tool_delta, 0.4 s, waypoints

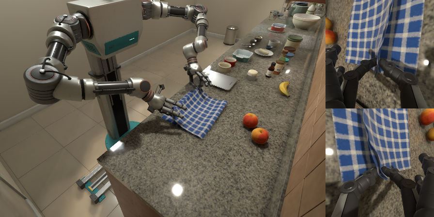R 43 604 657, 70 71 1, 61 -60 -51, 0, tips 0 -8 146, 23 78 145, 0 9 148, -23 77 145. L 209 605 887, 19 71 -68, -67 60 44, 0, tips 0 7 146, 23 -77 145, 0 -10 148, -23 -78 145. Base. Camera 1569, 0 65 76, 100 0 0

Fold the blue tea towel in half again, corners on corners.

R500473497499498496500t500535476i500501500m500450457r500500500 L499525497502498504500t500465475i500499500m500551457r500500499 B500500500
